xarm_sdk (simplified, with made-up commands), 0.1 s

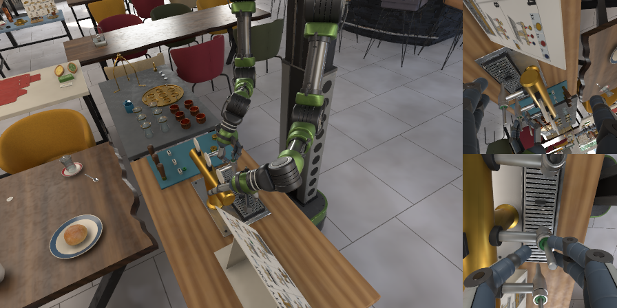R 442 132 213, -6 -1 -100, -100 -5 6, 21, tips 0 -20 146, 12 18 147, -12 18 147. L 583 360 293, 7 -54 -84, 83 -44 35, 126, tips 0 75 146, 12 -74 147, -12 -74 147. Base. Camera 893 893 1003, -39 -65 -66, -82 57 -8
right.set_servo_cartesian([441.9, 131.9, 212.9, 176.4, -0.4, -87.1])
right.set_gripper_position(141)
right.move_thumb(0.0, -19.7, 146.0)
right.move_index(11.5, 18.1, 146.7)
right.move_middle(-11.5, 18.5, 147.0)
left.set_servo_cartesian([583.4, 359.8, 293.2, 157.3, 24.3, 52.1])
left.set_gripper_position(850)
left.move_thumb(0.0, 75.1, 145.6)
left.move_index(11.5, -73.8, 146.6)
left.move_middle(-11.5, -73.7, 146.8)
base.move(0.0, 0.0, 0.0)

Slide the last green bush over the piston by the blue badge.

right.set_servo_cartesian([441.7, 131.1, 225.1, 176.4, -0.4, -87.1])
right.set_gripper_position(138)
right.move_thumb(0.0, -19.8, 146.0)
right.move_index(11.5, 18.9, 146.7)
right.move_middle(-11.5, 18.6, 146.9)
left.set_servo_cartesian([583.5, 359.9, 293.1, 157.4, 24.3, 52.1])
left.move_thumb(0.0, 75.3, 145.1)
left.move_index(11.5, -73.8, 146.5)
left.move_middle(-11.5, -74.5, 146.8)
base.move(-0.1, 0.0, 0.0)
